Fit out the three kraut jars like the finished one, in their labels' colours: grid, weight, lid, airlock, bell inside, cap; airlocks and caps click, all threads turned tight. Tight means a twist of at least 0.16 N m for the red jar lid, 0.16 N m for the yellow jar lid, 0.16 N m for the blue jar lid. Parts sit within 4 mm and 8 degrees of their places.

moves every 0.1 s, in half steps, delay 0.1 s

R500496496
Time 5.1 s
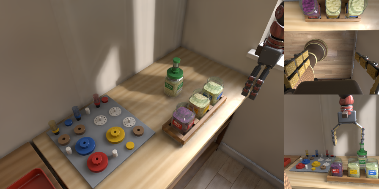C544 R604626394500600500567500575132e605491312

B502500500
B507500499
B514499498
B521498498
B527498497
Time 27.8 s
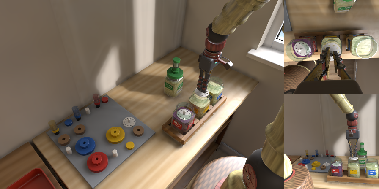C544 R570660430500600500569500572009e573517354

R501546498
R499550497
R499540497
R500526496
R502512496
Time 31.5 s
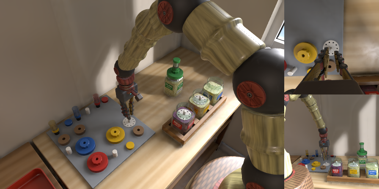C544 R482691416501600500569500573017e525540362

R502498501
hold
hold
hold
R502496501
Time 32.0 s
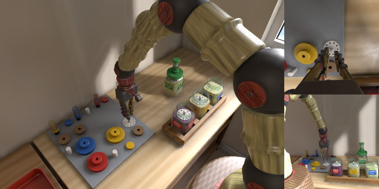C544 R482691416500600500569500573017e525540363

R504496502
hold
hold
hold
R501512498500500500513
R501528498
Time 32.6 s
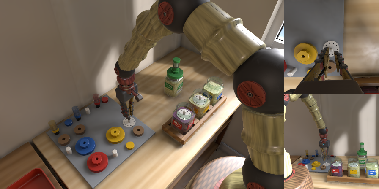C544 R483691416500600500569500573017e525540363

R501540498
R501538498
R501522498
R503504499
hold
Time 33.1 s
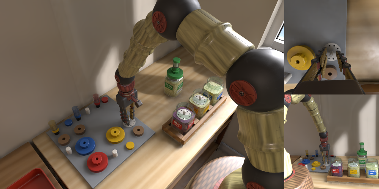C544 R482700416500600500569500573030e522546366

hold
hold
hold
R500498500500500500470
hold
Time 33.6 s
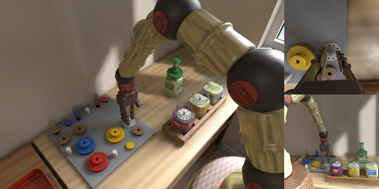C544 R482700416500600500569500573030e523546366

hold
hold
hold
hold
hold
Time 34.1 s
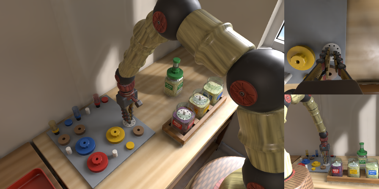C544 R482700416500600500569500573010e522547366

hold
hold
hold
R503490499
R503482499
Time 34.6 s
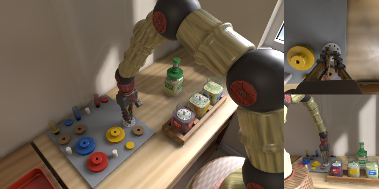C544 R482699416500600500569500573009e523546366

R508458501
R518428503
R541404511
R569400521
R594408529
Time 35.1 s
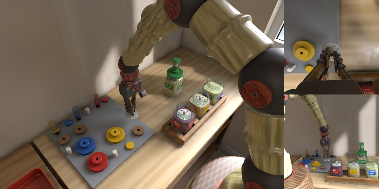C544 R488683418499600501569500573009e529537362

R607420535
R616432538
R620444540
R624452540
R626458540
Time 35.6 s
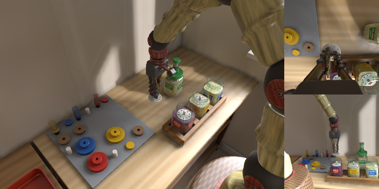C544 R518664429499600500569501573009e548524358

R628464541
R628472541
R631478540
R631484540
R630488542
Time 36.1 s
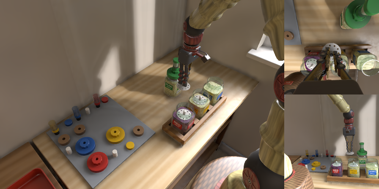C544 R553657441499600500569501573009e564520360

R630494542
R628500541
R621508536
R599510529
R566510519
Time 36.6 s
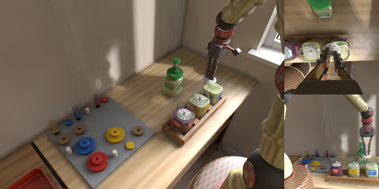C544 R588657453499600499569501573009e581526368

R535504509
R513500501
hold
hold
R502498496
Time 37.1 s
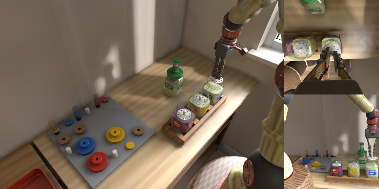C544 R593658454500600500569500573009e583527370

hold
hold
R500496496
hold
R500496496
hold
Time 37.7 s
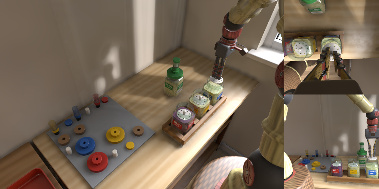C544 R593659454500600500569500573009e583527369

hold
R499506497
R497516497
R497534497
R499546497
R501550498
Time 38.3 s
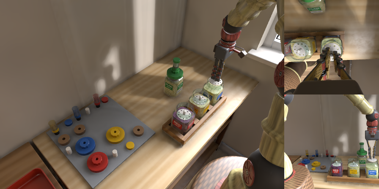C544 R592664454500600499569500573009e583530373

R501540498
R500526496
R500512496
hold
R500500496
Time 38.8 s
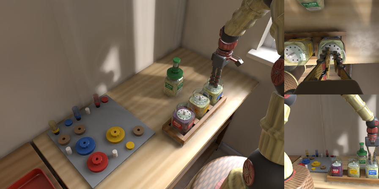C544 R592673454500600500569500573009e583534375

hold
hold
R501496498
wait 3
R500496496500500500510
R500496496500500500508
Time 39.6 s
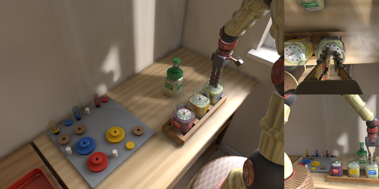C544 R592673454500600500569500573009e583534375

hold
hold
hold
hold
hold
R499490497
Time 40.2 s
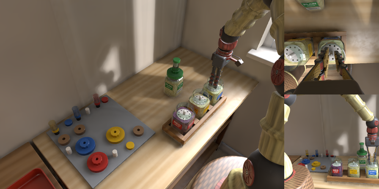C544 R592673454500600500569500573017e583534375

R499480497
R500458496
R500438496
R486432492
R467440486
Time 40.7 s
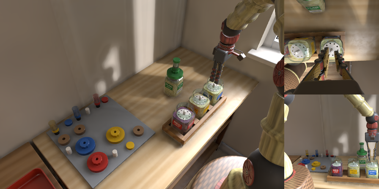C544 R591661454500600500569500573017e582528370

R437460475
R406480465
R388500457
R384510455
R385518453
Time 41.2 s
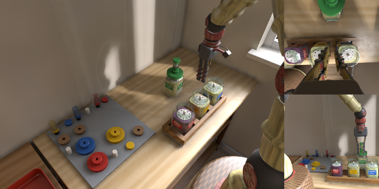C544 R566658445501600500569499573017e571522363

R384520455
R384524455
R382526454
R382526455
R384528455
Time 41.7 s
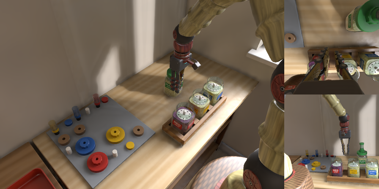C544 R534665433501600500569499573017e556523360

R385530453
R384530455
R384528455
R384528455
R384528455
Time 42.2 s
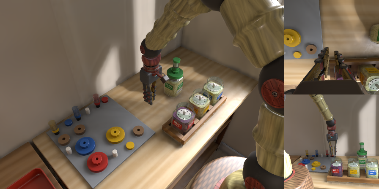C544 R503673422501600500569499573017e540528359

R384528455
R383528457
R383528457
R383526457
R383526457
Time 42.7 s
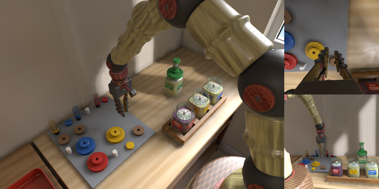C544 R474681411501600500569499573017e525535357

R383524457
R383522457
R383520457
R383520457
R383516459
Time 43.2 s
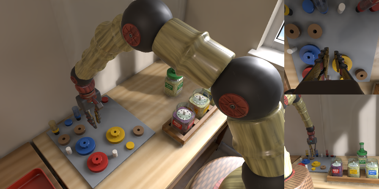C544 R442688399501600500569499573017e506546353

R383514459
R389510459
R398506463
R423502472
R451498482501502503500
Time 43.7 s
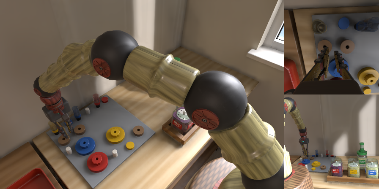C544 R410692388501600500569499573017e487563346

R477496492
hold
hold
hold
hold
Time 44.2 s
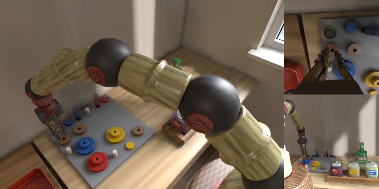C544 R407691387500600500569499572017e486564346

hold
hold
R504494502
hold
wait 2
R504496500499500502540
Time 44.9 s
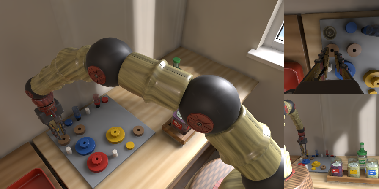C544 R407691387500600500569500572017e486564346

R504498500499500502540
R504498502500500500540
R502498501500500500540
R503496499500500500540
R504496500500500500540
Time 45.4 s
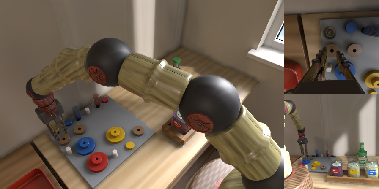C544 R407692387500600500569500572032e486564346

R504494500500500500536
hold
R503496499
hold
hold
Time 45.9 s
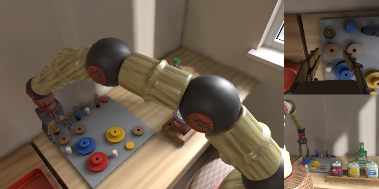C544 R407692387500600500569500572072e486564346

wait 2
R504498502
R504502502
R504506500
R504508500
R504510500
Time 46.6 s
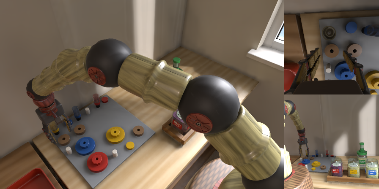C544 R407693387500600500569500572072e486565346

R504512500
R504512500
R504512500
R504516500
R503516499
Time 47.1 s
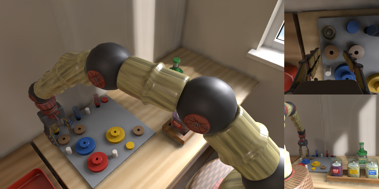C544 R407698387500600500569500572072e485568347

hold
R503498499
hold
R504496500
hold
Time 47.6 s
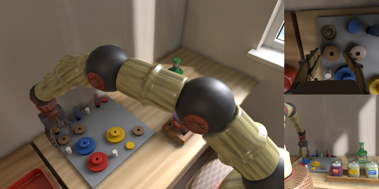C544 R407700387500600500569500572072e485569347

R502496501500500500473
hold
hold
R504496500
hold
hold
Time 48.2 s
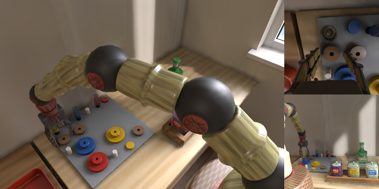C544 R407700387500600500569500572069e485569347

hold
hold
hold
hold
hold
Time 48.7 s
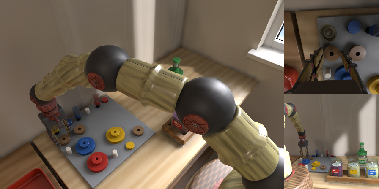C544 R407700387500600500569500572053e485569347

R503490499500500500490
R504480500
R521458502
R547436507
R581426515
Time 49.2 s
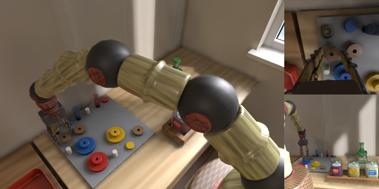C544 R411692388500600500569500572052e489561346

R609428520
R623436522
R627444523
R629450524499500497500
R630452522
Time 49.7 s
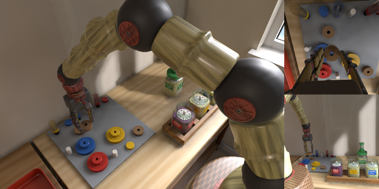C544 R443676394499600500569501572052e509538347

R631454523
R633458524
R633460524
R633460524
R633462524
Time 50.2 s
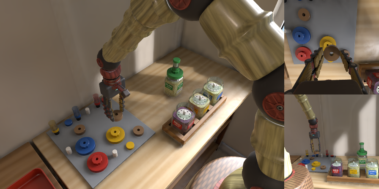C544 R478665400499600500569501572052e532523345

R635466525
R635468525
R635468525
R635472525
R635476525
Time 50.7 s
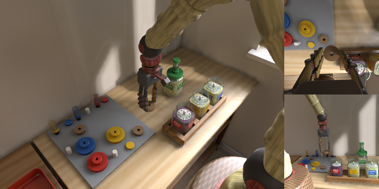C544 R510658406499600500569501572052e548515342

R631482523
R623488522
R595500516
R559510510
R527510503
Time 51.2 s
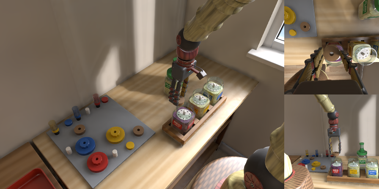C544 R542656412499600500569501572052e563512341

hold
R501498498
hold
hold
hold
hold
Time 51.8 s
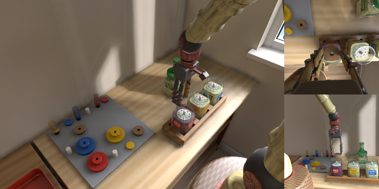C544 R543657412500600500569500572052e563512342

R498496495
hold
hold
hold
hold
R508500492500500500508
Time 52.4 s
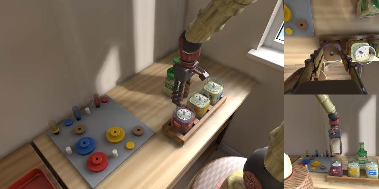C544 R542657412500600500569500572052e563512342

R515504485
R524508475
R527514472
R517524481
R506532492
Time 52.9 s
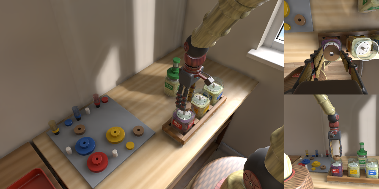C544 R547661408500600500569500572053e564512340

R499522497
hold
R502496496
hold
hold
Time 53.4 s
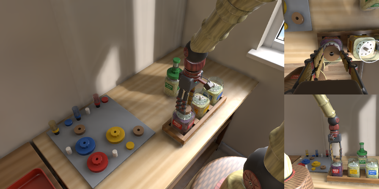C544 R547665407500600500569500572053e564514343

hold
R499496497500500500513
hold
R501496498
hold
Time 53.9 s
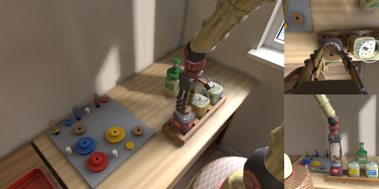C544 R547665407500600500569500572056e564514343

hold
hold
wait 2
R499490497500500500506
R497480497
R480470496
